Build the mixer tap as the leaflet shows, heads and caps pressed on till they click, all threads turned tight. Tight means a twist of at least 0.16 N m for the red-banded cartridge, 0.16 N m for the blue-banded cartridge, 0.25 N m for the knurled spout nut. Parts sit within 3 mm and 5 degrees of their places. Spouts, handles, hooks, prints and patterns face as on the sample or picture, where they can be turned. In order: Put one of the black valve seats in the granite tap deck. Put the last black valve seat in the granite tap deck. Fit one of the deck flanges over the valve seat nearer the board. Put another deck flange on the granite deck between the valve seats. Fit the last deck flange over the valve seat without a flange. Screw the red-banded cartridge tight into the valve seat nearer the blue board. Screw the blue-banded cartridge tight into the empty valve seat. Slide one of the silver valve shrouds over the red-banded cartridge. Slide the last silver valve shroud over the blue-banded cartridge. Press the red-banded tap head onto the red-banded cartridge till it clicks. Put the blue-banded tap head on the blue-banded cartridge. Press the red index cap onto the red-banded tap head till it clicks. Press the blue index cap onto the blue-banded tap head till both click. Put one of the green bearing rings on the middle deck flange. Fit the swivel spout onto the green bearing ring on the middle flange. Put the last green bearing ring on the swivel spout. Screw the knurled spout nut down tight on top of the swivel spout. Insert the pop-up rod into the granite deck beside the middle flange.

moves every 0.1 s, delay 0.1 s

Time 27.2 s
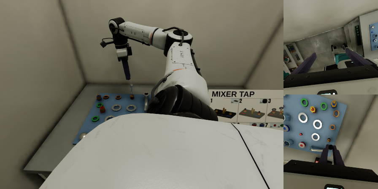C537 R486590409512599501496499600019e534533362 L432509191500600500519500598128e469477136 E421537

R554498494499519500500e537469480
R554501494500518500500e535476479
R554502495500518500500
R554502495499518500500
R554502495499518499500
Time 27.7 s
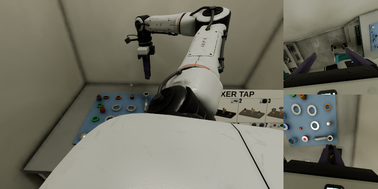C537 R515589406511599497531500595019e553518351 L432509191500600500519500598128e469477136 E421537

R554502495500519499500
R554502495500518499500
R554502494500518500500e521498482
R553502495500518500500e520501483
R554502495500518499500e517501484
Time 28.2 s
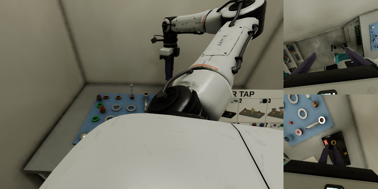C537 R544590403509599493562500578019e566513340 L432508191500600501519499598128e469477136 E421537

R554502495500518499500
R554501495500518499500
R554501495500518499500
R554502495500518500500
R553504495500518500500
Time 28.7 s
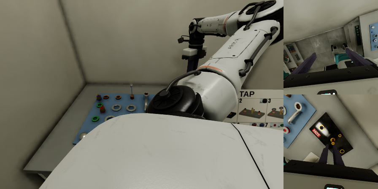C537 R574591400506599490585500552019e573514333 L432508191500600501519500598128e469477136 E421537

R552507495500518499500
R547517495500518499500
R539529496500518499500
R525539498500518499500
R511541500500518499500
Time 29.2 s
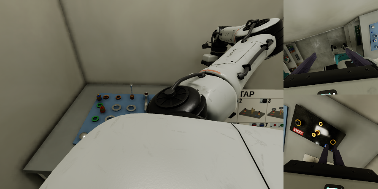C537 R599601397501599488598501520019e577523333 L432508191500600501519499598128e469477136 E421537

R503532501500515499500
R500521501500511499500
R500510500
hold
R499500500500500500500
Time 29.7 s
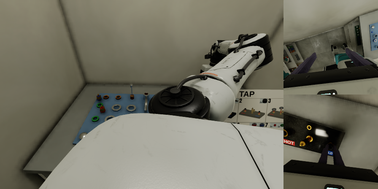C537 R600614397500599488600500500019e577531336 L432508191500600500519500598128e469477136 E421537

hold
hold
R500505500
R500509500
R499511501
